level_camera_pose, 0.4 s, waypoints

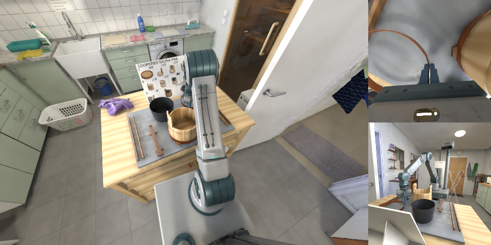R 38 622 652, 0 100 0, -35 0 -94, 3. Base. Head -18 51. Camera 1549, 0 78 63, 100 0 0
R509655413500600500465500406003 B500500500 E500500

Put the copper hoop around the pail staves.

R505622398500600501465501406000
